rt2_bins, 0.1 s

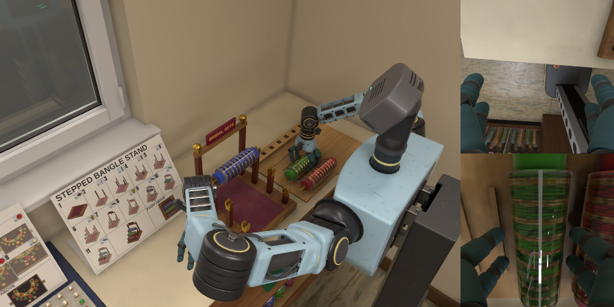R 436 -368 50, -1 0 -100, -100 7 1, 68, tips 19 -42 131, 19 42 131, -19 42 131, -19 -42 131. L 368 299 256, 0 0 -100, 0 -100 0, 112, tips 19 66 131, 19 -66 131, -19 -66 131, -19 66 131. Base. Camera -110 755 1174, 48 -57 -66, -77 -64 0

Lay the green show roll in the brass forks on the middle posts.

0 128 128 128 128 128 128 99 128 128 128 128 128 128 128 128 128 128 128 128 128 128 128 128 128 128 0 128 128 128 128 128 128 128 128 128 128 128 128 128 128 128
